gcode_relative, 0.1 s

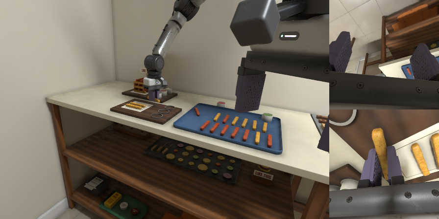R 314 -501 61, 0 0 -100, 97 26 0, 13. L 461 229 265, 0 0 -100, 0 -100 0, 94. Base. Camera 680 353 346, -42 -84 -35, -90 44 4

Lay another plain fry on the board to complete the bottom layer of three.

T1 G91 G1 X11.1 Y-11.6 Z-0.7 A0.1 B0.0 C4.2 S10.3
